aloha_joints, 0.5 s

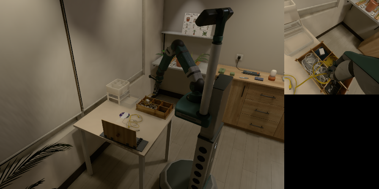R joints 23 41 111 17 55, 522 -159 202, 2 53 -85, 25 -82 -51, 0, tips 15 42 125, 24 47 125, 3 45 125. Torso joints 757. Base. Camera -329 1239 1151, 50 -70 -51, -82 -58 0
[0.407, 0.722, 1.933, 0.303, 0.968, 0.00, 0.015, 0.042, 0.125, 0.024, 0.047, 0.125, 0.003, 0.045, 0.125, 0.757, 0.000, 0.000, 0.000]

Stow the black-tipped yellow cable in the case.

[0.413, 0.725, 1.817, 0.402, 0.273, 0.00, 0.017, 0.062, 0.117, 0.021, 0.039, 0.121, 0.005, 0.038, 0.121, 0.757, 0.000, 0.000, 0.000]
